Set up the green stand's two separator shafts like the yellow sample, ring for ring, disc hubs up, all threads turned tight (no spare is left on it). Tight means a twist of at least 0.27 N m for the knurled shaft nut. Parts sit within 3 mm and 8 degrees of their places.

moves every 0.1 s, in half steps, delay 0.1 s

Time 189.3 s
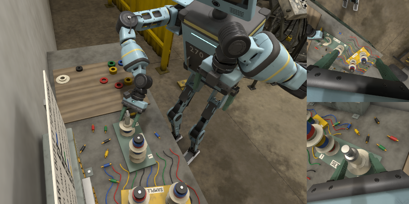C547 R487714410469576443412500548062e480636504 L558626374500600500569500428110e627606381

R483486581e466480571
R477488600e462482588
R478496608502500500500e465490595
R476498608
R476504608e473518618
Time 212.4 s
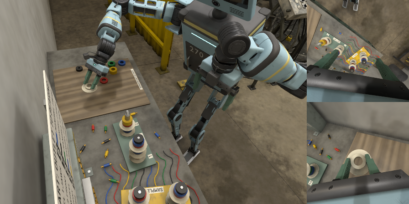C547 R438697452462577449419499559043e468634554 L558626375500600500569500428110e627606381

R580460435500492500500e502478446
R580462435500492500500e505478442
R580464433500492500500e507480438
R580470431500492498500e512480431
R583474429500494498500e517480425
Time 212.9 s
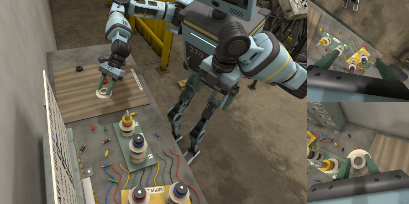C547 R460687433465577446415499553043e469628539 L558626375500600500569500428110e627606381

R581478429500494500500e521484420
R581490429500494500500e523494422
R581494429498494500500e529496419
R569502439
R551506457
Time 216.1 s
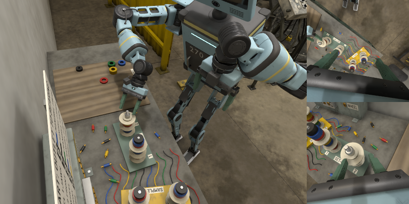C547 R487701420472577443410500544062e473634518 L558626374500600500569500428110e627606381

R493500598500464500500e479486618
R492504592500462500500e487488617
R490504585500462500500e498484604
R491508581502462500500e503486597
R490502573500462500500e508496589
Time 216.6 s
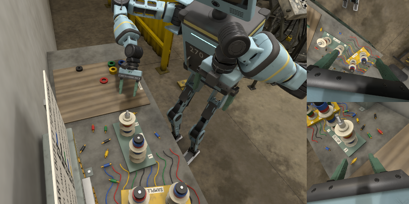C547 R485701447492577436401500512062e468630550 L558626375500600500569500428110e627606381

R492510570502464500500e511506578
R491502561500466502500e514504568
R491508559500468500500e513516560
R491514559502468500500e514534558
R491506559502464500500e517538562
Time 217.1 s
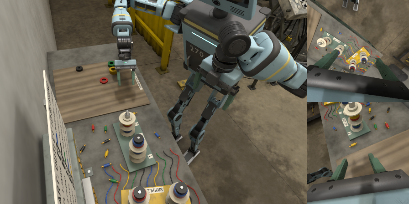C547 R483703466513577437402501480062e471631571 L558627375500600500569500428110e627606381

R491502563500462500500
R492512570500462500500
R492510568500460500500
R491510565500460500500
R490512567500462500500
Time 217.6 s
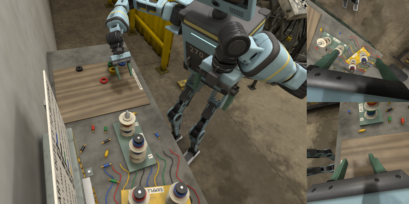C547 R481705484534577446415501447062e476639585 L558626375500600500569500428110e627606381

R490512569500462500500
R490512569500462502500
R488512571500462502500
R488516573502460500500
R487516575502460500500
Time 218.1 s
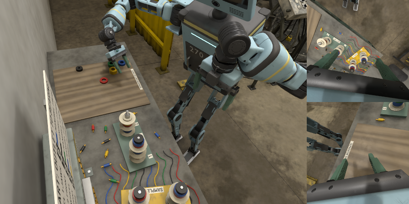C547 R478708503551577461439500421062e479641591 L558626375500600500569500428110e627606381

R487516577500462500500
R487518583500462500500
R484518589502462500500
R481520594502464500500
R481522598500466500500
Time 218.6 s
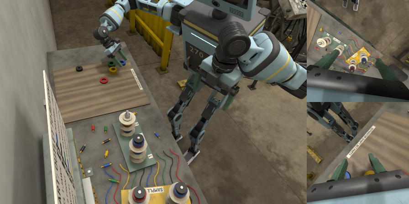C547 R474712526562577482472500404062e481643594 L558626375500600500569500428110e627606381

R485518583500472500500
R489514559502482502500
R495508530502492502500
R497502510
hold
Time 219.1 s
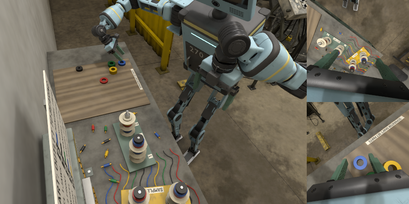C547 R471717544564577495493500400062e484643598 L558626375500600500569500428110e627606381

hold
R502520496500498500500
R503538494e486500482
R501546494
R498542496498500500500
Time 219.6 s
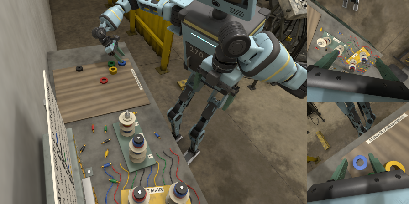C547 R471721544564577496494501400062e483644596 L558626375500600500569500428110e627606381

R502534500
R500520500500500500500
R500508500
hold
hold
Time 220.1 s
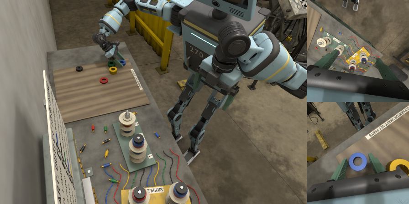C547 R471728544565576496494500400062e480645592 L558626375500600500569500428110e627606381

R500500500500500500460
R500500500500500500460
R500500500500500500460
R500500500500500500490
R500500500500500500490
R500500500500500500490
R501494490
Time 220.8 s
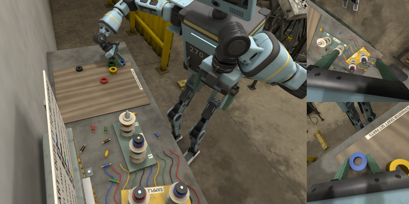C547 R471728544564576496494500400049e480645592 L558626375500600500569500428110e627606381

R505486474
R510472449500504500500
R515456423498514500500
R516448409498524500500
R517446403500532500500
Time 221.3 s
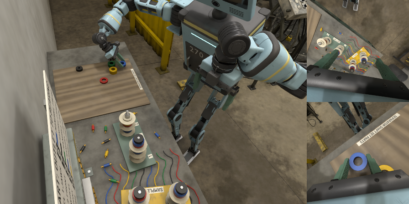C547 R473722533564576493489500401049e479644590 L558626375500600500569500428110e627606381

R515448405500538500500e493486489
R512454411498538500500e495484491
R509458419498538500500
R509460422500538498500
R509464424500540498500
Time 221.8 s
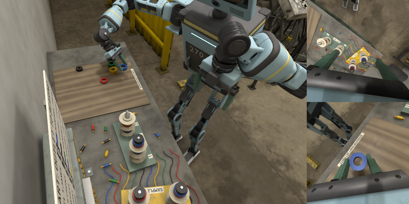C547 R477709508558577472457500410049e478641588 L558626375500600500569500428110e627606381

R508466426498540500500
R508468430498538500500
R508470430500538500500
R506470430500538500500
R506470432500538500500
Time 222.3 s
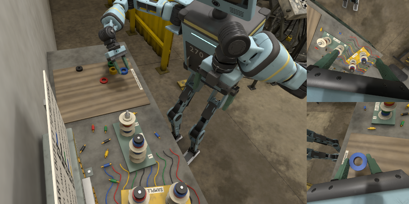C547 R479700488544577453427500432049e476639584 L558626375500600500569500428110e627606381

R506474432500538500500e489478475
R508476432498540500500e488472466
R508474432498540500500
R506476430500538500500
R506478428500538500500
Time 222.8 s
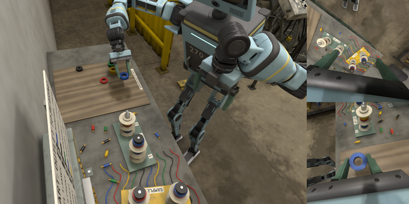C547 R481693469524576440407500463049e473633576 L558626375500600500569500428110e627606381

R506480428500540498500
R506480428500540498500
R508482426500538500500
R509484422500538500500
R509486417498540500500
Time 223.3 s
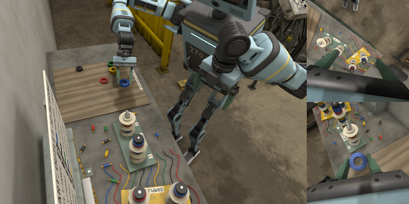C547 R482687449501577436400500498049e470623556 L558626375500600500569500428110e627606381

R510488413498540498500
R511490407500540498500e517490383
R513496403500538500500e528490376
R517500399500536500500e536500377
R516506411500528500500e536510397
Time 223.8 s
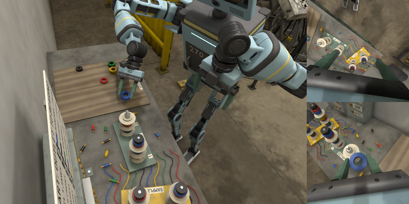C547 R485684423478577440406500534048e473619526 L558626375500600500569500428110e627605382

R511506437498518500500e530508429
R506502464498510500500
hold
hold
hold
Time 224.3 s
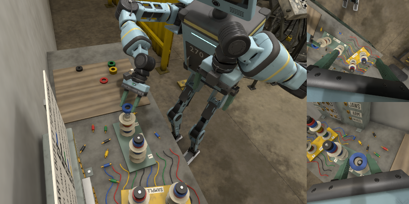C547 R487686408469577444412500548048e480621508 L558626375500600500569500428110e627606381

R500500500
R500510500
R498528500
R498542500
R498544498500502500500
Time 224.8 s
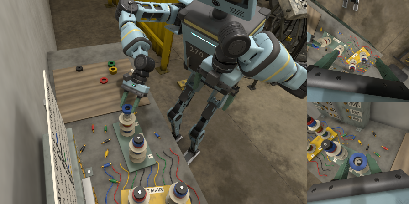C547 R487689408469577444412500548048e479623508 L558626375500600500569500428110e627606381

R500542498
R500538500500500500500
R500532502
hold
hold
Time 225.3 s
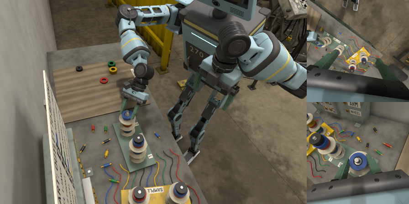C547 R487699408469576444412500548048e479630506 L558626375500600500569500428110e627605381

hold
hold
R498502500500500500514
hold
hold
hold
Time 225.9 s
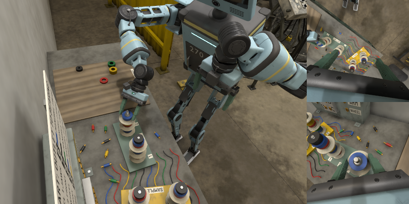C547 R487700408469576444412500548062e479630506 L558626375500600500569500428110e627606381

R503492508e500486504
R509482523
R513474548
R508468575
R493474596e471474581
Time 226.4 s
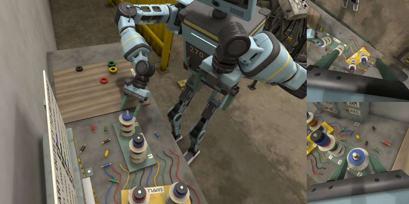C547 R489696414469576444412500548062e477627511 L558626374500600500569500428110e627606381

R478488602e469482597
R464504603502500500500e472498602
R453514599e478506604
R447522595e484512607
R445530592e490524608
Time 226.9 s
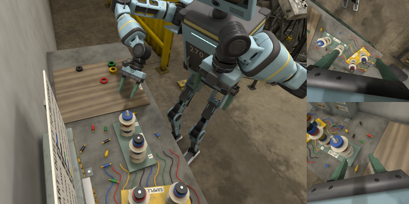C547 R482694441469577444413500548062e470624537 L558626375500600500569500428110e627605381

R441532590e498526608
R440534588e506536607
R440536588e514544608
R440538588e521542601
R438538586e527538596
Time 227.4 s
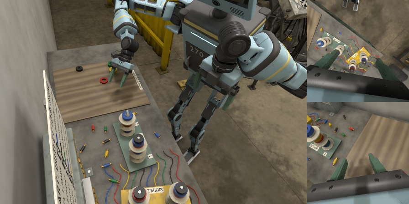C547 R467703466469577444412500548062e470633567 L558626375500600500569500428110e627605381

R438536586e532532586
R440534584e536528576
R442540584
R449532573
R464524552
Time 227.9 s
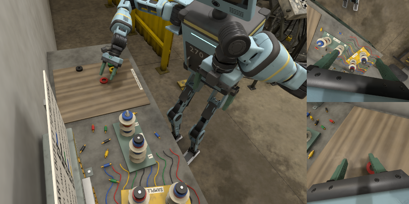C547 R450713490469577444412500548062e479641590 L558626375500600500569500428110e627606381

R479514530
hold
R498500502
R500500500
hold
R502510500
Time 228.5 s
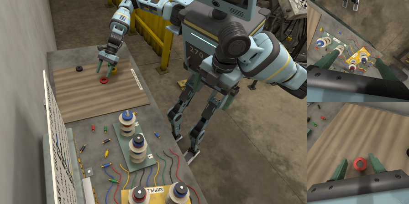C547 R445716497469577444412500548062e482642595 L558626375500600500569500428110e627606381

R504530502
R504542504
R502546502
R502540500
R502526500
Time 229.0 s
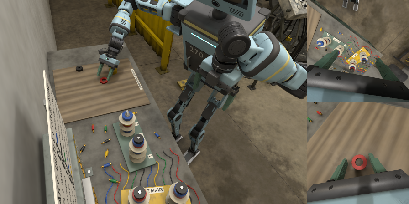C547 R446724498469577444412500548062e481644593 L558626375500600500569500428110e627606381

R500512500
hold
R500502500
hold
hold
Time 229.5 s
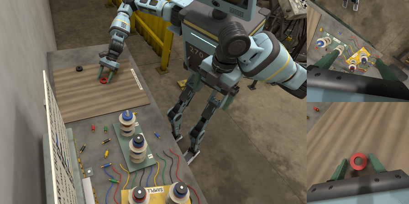C547 R446728498469577444412500548062e480645591 L558626375500600500569500428110e627606381

R500498500500500502460
R500498500500500502460
R500500500500500500460
R500500500500500500460
R500500500500500500490
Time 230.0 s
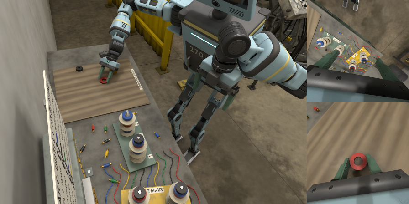C547 R446728498469576444412500548048e480645591 L558626375500600500569500428110e627606381

R500500500500500500490
R500500500500500500490
hold
R503496492
R508488481
R516476462
R527460439
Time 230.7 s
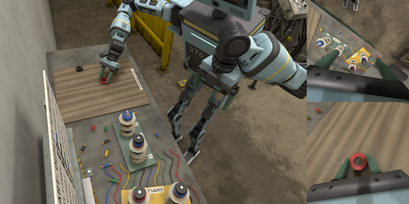C547 R447726495469577444412500548048e479645591 L558626375500600500569500428110e627606381

R533450423
R537448420
R537448420
R537448420e474480431
R539448420e476478427
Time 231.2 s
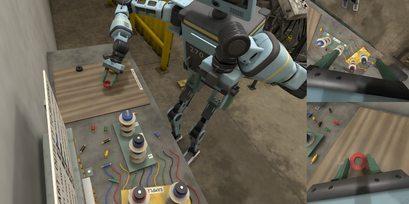C547 R456713474468577444412499548048e473644578 L558626375500600500569500428110e627606381

R539448420e480482425
R539450420e483480422
R539450420
R539450420
R541450418
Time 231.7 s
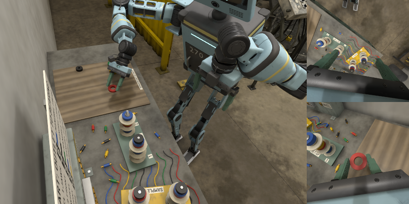C547 R467699452468577444412499548048e468638557 L558626375500600500569500428110e627606381

R541454418e504474412
R541458418e510470411
R542462414
R544470414500500498500
R542474412
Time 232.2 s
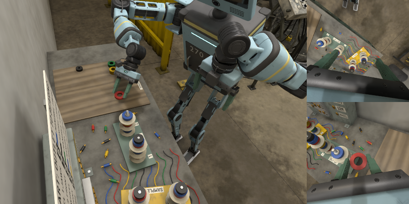C547 R478687428468577444412499548048e469631533 L558626375500600500569500428110e627605381

R542486412e530492411
R537498426e528496427
R526504449
R513506471
hold
